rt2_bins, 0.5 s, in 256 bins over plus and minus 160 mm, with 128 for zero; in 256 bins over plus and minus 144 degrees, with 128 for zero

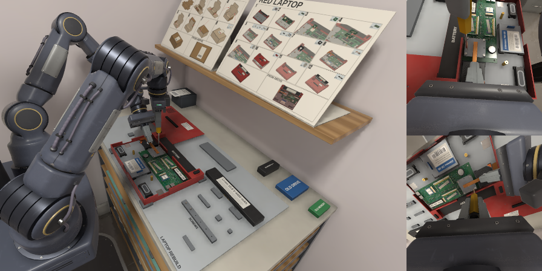R 468 69 155, 0 0 -100, 33 94 0, 16. L 449 113 49, 0 -71 -70, -100 -1 0, 0. Base. Camera 134 -632 620, 53 64 -55, 81 -58 10

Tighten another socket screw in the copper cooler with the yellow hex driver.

0 130 130 125 128 128 142 255 128 128 128 128 128 128 255 128 128 128
